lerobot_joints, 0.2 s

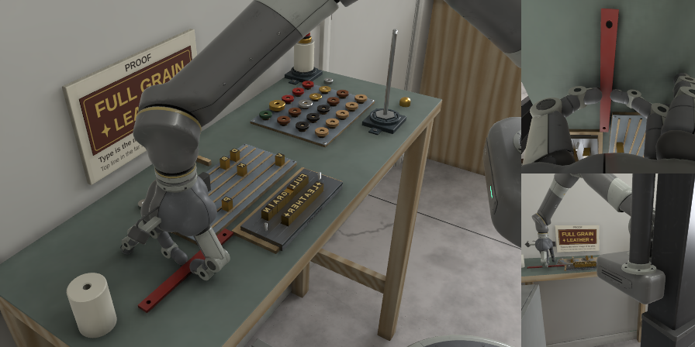R joints -28 45 -5 86 -12 56 28, 633 256 9, 2 -1 -100, 94 -35 3, 12, tips 0 -22 158, 30 113 166, 0 14 160, -30 113 166. Torso joints 803. Base. Camera 333 833 631, 23 -79 -57, -97 -26 -3
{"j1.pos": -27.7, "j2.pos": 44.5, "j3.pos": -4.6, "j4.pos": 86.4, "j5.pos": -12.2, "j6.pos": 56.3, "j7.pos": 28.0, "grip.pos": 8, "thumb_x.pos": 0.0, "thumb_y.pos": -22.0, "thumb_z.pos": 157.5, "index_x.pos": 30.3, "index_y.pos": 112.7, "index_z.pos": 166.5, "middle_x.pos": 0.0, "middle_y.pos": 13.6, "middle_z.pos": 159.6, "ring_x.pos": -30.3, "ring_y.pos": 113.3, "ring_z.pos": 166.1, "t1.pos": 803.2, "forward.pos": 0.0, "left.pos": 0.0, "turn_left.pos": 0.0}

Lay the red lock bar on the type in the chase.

{"j1.pos": -27.8, "j2.pos": 43.6, "j3.pos": -4.7, "j4.pos": 86.3, "j5.pos": -12.6, "j6.pos": 57.5, "j7.pos": 27.7, "grip.pos": 0, "thumb_x.pos": 0.0, "thumb_y.pos": -18.0, "thumb_z.pos": 156.5, "index_x.pos": 30.3, "index_y.pos": 104.7, "index_z.pos": 171.5, "middle_x.pos": 0.0, "middle_y.pos": 9.0, "middle_z.pos": 157.7, "ring_x.pos": -30.3, "ring_y.pos": 105.3, "ring_z.pos": 171.1, "t1.pos": 803.3, "forward.pos": -0.1, "left.pos": 0.0, "turn_left.pos": 0.0}
